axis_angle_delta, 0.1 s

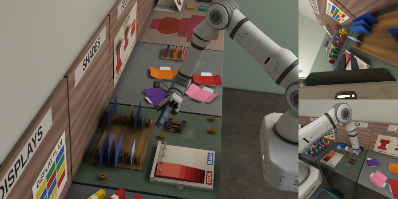R 551 -67 114, 25 90 -35, 50 -43 -75, 14. Base. Camera 413 1366 1067, 11 -85 -51, -99 -16 5

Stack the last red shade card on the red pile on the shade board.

position: 2.8 -3.1 0.7; rotation: -0.43 -0.66 0.62 9.3
base: 0.0 0.0 0.0
